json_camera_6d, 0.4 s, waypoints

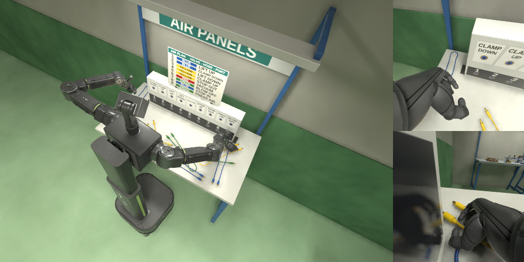R 301 126 1691, 31 15 94, 71 61 -34, 11, tips 14 23 91, 14 55 92, 5 37 62, -8 34 55, -18 33 49. L -452 -286 1577, 47 71 52, 19 50 -85, 14, tips 14 -21 90, 14 -58 92, 5 -37 62, -8 -34 55, -18 -33 50. Base. Camera 2212, 10 -58 -81
{"right": {"position": [0.301, 0.126, 1.691], "rotation": [0.624, -0.777, -0.084, 0.715, 0.611, -0.340], "gripper": 0.011, "thumb": [0.014, 0.023, 0.091], "index": [0.014, 0.055, 0.092], "middle": [0.005, 0.037, 0.062], "ring": [-0.008, 0.034, 0.055], "little": [-0.018, 0.033, 0.049]}, "left": {"position": [-0.452, -0.286, 1.577], "rotation": [0.861, -0.497, -0.104, 0.185, 0.498, -0.847], "gripper": 0.014, "thumb": [0.014, -0.021, 0.090], "index": [0.014, -0.058, 0.092], "middle": [0.005, -0.037, 0.062], "ring": [-0.008, -0.034, 0.055], "little": [-0.018, -0.033, 0.050]}, "base": [0.000, 0.000, 0.000]}

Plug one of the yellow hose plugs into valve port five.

{"right": {"position": [0.301, 0.126, 1.691], "rotation": [0.624, -0.777, -0.084, 0.714, 0.610, -0.343], "gripper": 0.003, "thumb": [0.014, 0.027, 0.091], "index": [0.016, 0.047, 0.092], "middle": [0.005, 0.037, 0.062], "ring": [-0.008, 0.034, 0.055], "little": [-0.018, 0.033, 0.050]}, "left": {"position": [-0.451, -0.286, 1.577], "rotation": [0.861, -0.497, -0.104, 0.185, 0.498, -0.847], "gripper": 0.014, "thumb": [0.014, -0.020, 0.090], "index": [0.014, -0.058, 0.092], "middle": [0.005, -0.037, 0.061], "ring": [-0.008, -0.034, 0.056], "little": [-0.017, -0.033, 0.050]}, "base": [0.000, 0.001, 0.000]}
